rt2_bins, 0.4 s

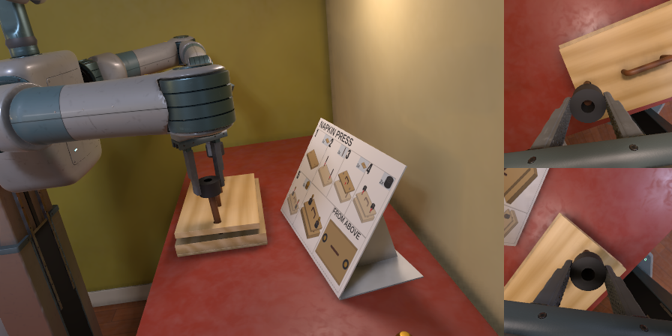R 424 -45 176, -1 0 -100, -85 -53 1, 57. L 423 255 175, 0 -1 -100, -21 -98 1, 57. Base. Camera 557 -965 565, -2 93 -36, 99 -3 -14

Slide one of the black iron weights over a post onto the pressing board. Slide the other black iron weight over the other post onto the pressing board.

0 129 128 120 128 128 128 162 128 127 120 128 128 128 162 128 128 128
